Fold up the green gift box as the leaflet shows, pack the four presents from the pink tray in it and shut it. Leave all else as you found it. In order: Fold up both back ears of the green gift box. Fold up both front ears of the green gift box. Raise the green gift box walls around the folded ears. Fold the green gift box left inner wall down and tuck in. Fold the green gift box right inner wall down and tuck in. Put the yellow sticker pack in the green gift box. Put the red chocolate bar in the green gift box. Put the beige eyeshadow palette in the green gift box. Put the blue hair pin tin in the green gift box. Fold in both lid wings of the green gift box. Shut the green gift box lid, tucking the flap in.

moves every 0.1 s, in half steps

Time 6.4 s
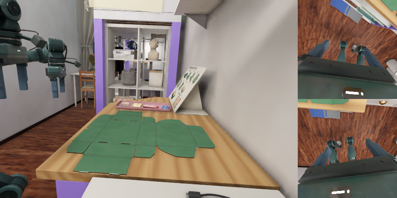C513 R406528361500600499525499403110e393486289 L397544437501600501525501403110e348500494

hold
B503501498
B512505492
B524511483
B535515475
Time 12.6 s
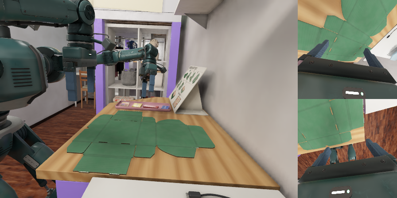C513 R453528364500600499496499400110e419486299 L500538436499592461523462410110e440499502

L510512567541532486500e507488485
L509506559535528493500e505488486
L509500551530524495500e501490490
L506498542526518496500e503494492
L505498536522514498500
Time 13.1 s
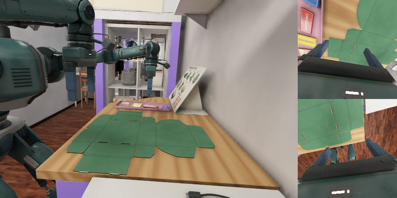C513 R453528364500600499496499400110e419486299 L502539451500600491499491400110e441497499

L502498524514510499500
L501498514508506499500
L501498508504502500500
hold
hold
R506502499500500500460 L500502500500500500460
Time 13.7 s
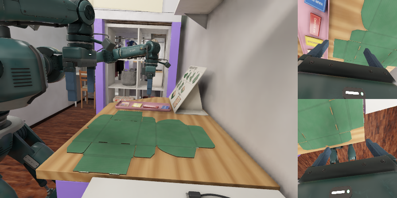C513 R453528364500600499496499400110e419486299 L503539454500600496495496400110e441496499

R535516493502500500460 L500514500500500500460
R569532484502500500460 L500530500500500500460
R583542480502500500460 L500536498500500500460
R583540480502500500460 L498534498500500500460
R583538480502500498460 L498532500500500500460
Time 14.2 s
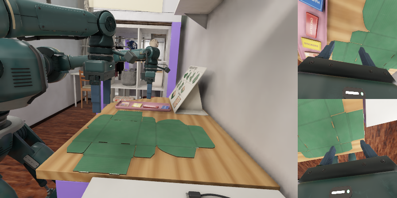C513 R468535361500600501496501400077e424491301 L502545453500600497495497400077e441499500

R585540480502500498460e524518522 L500534500500500500460
R585540480502500498460e527516528 L500534500500500500460
R585540482502500498460e529520532 L500534500500500500460
R577546483502500498460e529524532 L500534500500500500460
R569556484502500498463e527530530 L498534500500500500464
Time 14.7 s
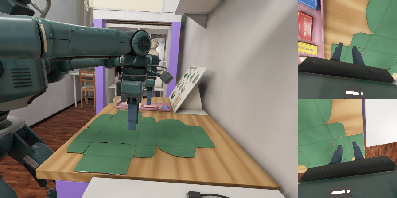C513 R492548355500600503496503400028e432497309 L502555453500600497495497400027e442503501

R545570490e520536520 L498532500
R522576496e509532507 L500530500
R508552499 L502518500
R502518500 L500506500
R500504500
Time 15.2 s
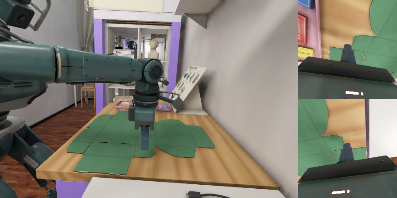C513 R498563353500600503496503400000e435504312 L502561453500600497495497400000e442506501

hold
hold
hold
R495532494 L502528496
R493562489 L501556492
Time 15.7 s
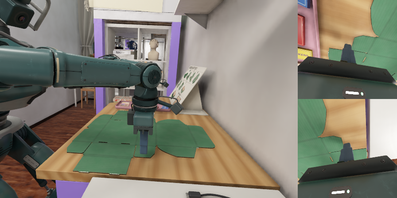C513 R498566353501600503496503400000e435505311 L502564453500600497495497400000e442507501

R495560492 L501554492
R498538500 L501536494
R500518502 L500518498
hold
hold
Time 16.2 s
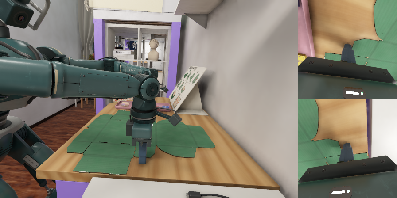C513 R497573352501600503496503400000e434508311 L503571452501600497496497400000e443510500

R499512512 L498512482
R500508520 L499508470
R500508522 L497508468
hold
hold
hold
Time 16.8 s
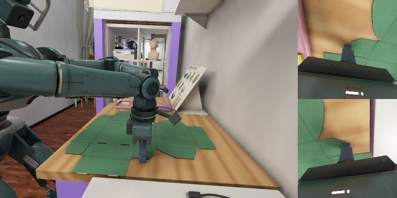C513 R497573353500600502496502400000e435508312 L503571449501600498496498400000e444510498

R499496508 L499498492
R499486510 L499486492
R501476510506500499500 L499476490496502502500
R501468514510498499500 L497470486492502501500
R501468516516498499500 L498468482484500501500
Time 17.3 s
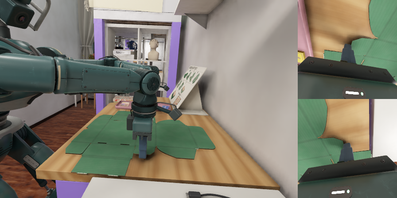C513 R498569354500600504496504400000e435507311 L503567448500600496496496400000e443509498

R500468520522500500500 L498468478478500502500
R500470526528500499500 L498472474472502501500
R500474526532498499500 L498476474466502501500
R499486506534498499500 L499488494466500501500
R498500480534500499500 L500502518466500501500
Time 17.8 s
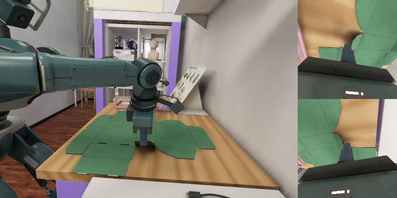C513 R498562357501596529496529404000e431509306 L502560445499596471496471404000e441510504

R499518468534500499500 L501518530466500503500
R501534472532500499500 L501534528468500503500
R503542484530500497500 L501542514470500501500
R502534500526500498500 L500536500474500500500
R499516516516500501500 L499518484484500501500
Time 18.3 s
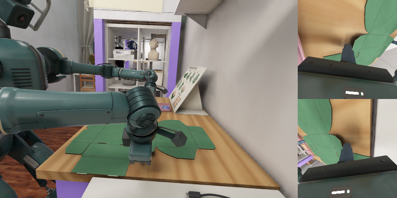C513 R497570352502583555497555417000e425519299 L502568450497583445496445417000e435521511

R501498534 L499498470
R500486548e515488515 L498484452
R501478558 L497476440
R501468554 L497468444
R500464546 L498464454e512480483
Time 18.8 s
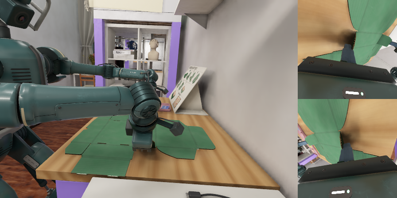C513 R498566365502582557497557418000e429518303 L502563438497582443496443418000e438520507

R501470550 L499472450e514480479
R501484560 L499486440
R503506560 L497506440
R501520556 L497520444
R500528542 L498528458
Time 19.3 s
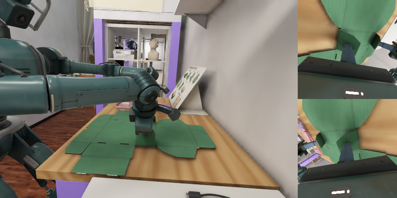C513 R498563378502582557497557418000e433517309 L501561424497582443496443418000e442518500

R501530528 L500530474500500498500
R501526514 L499526486
R501520508 L499520492
L500512496
hold
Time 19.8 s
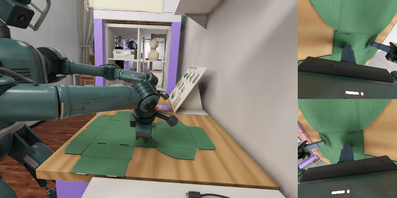C513 R498569384502582557497557418000e435520312 L501567418497582443496443418000e443521497

hold
hold
hold
hold
R500502500
hold
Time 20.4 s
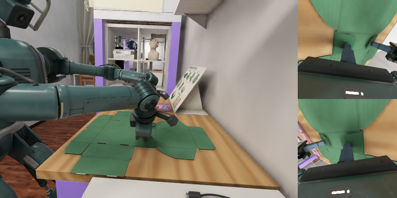C513 R498569384502582557497557418000e435520312 L501567418497582443496443418000e443521497

hold
R500498498 L500498500
R501482490 L501482510
R500466478 L502466522
R498462460 L502462540
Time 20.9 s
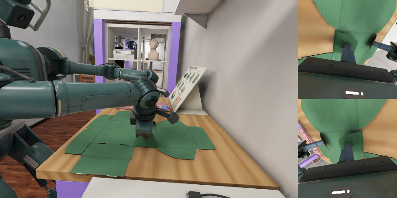C513 R499566381502582557497557418000e434518310 L501563421497582443496443418000e443519499

R497470442 L501470558
R489488425494500501500e474484462 L495488577506500499500
R478506414488500501500e466484455 L484506590512500501500
R460512411478500500500 L468510591522500500500
R446510415470500501500 L454506589530500499500
